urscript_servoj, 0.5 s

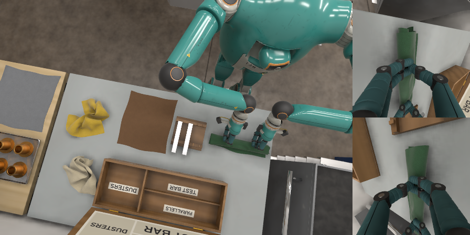R joints 97 46 -93 119 49 -75 -76, 482 -70 893, 54 0 -84, -84 0 -54, 0, tips 0 -3 142, 12 3 146, -12 3 146. L joints 93 45 -89 119 -132 78 102, 481 64 893, 55 -1 -84, 84 -1 55, 0, tips 0 3 142, 12 -4 146, -12 -5 146. Torso joints 469. Base. Camera 577 -295 1804, -16 -3 -99, -20 98 0
servoj([1.6913, 0.8087, -1.6252, 2.0754, 0.8595, -1.3162, -1.3284]) # right
rq_move(255) # right
set_thumb([0.000, -0.003, 0.142]) # right
set_index([0.012, 0.003, 0.146]) # right
set_middle([-0.012, 0.003, 0.146]) # right
servoj([1.6316, 0.7932, -1.5566, 2.0733, -2.3094, 1.3691, 1.7745]) # left
rq_move(255) # left
set_thumb([0.000, 0.003, 0.142]) # left
set_index([0.012, -0.004, 0.146]) # left
set_middle([-0.012, -0.005, 0.146]) # left
set_torso([0.469])
set_base([0.000, 0.000, 0.0000])

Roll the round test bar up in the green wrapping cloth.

servoj([1.6742, 0.8036, -1.6322, 2.0654, 0.8389, -1.3032, -1.3233]) # right
set_thumb([0.000, 0.017, 0.130]) # right
set_index([0.012, -0.014, 0.136]) # right
set_middle([-0.012, -0.013, 0.137]) # right
servoj([1.6132, 0.7841, -1.5630, 2.0589, -2.3251, 1.3588, 1.7738]) # left
set_thumb([0.000, -0.018, 0.129]) # left
set_index([0.012, 0.013, 0.136]) # left
set_middle([-0.012, 0.012, 0.137]) # left
